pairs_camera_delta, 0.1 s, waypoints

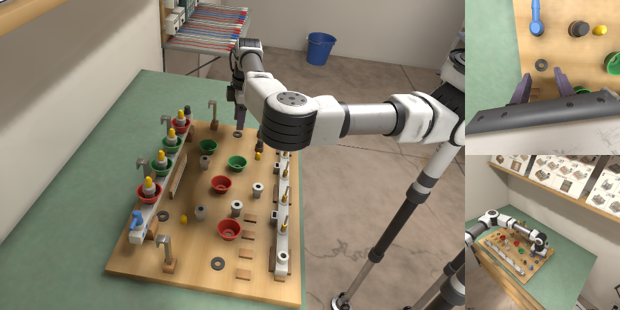R 19 -104 1027, -9 76 64, 12 65 -75, 44. Base. Camera 652, 9 -76 -64

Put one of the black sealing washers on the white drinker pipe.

position x=-1 y=+8 z=+6 rotation rx=+0.0 ry=-0.1 rz=+0.0 | base forward=-1 left=+0 turn_left=+0.0
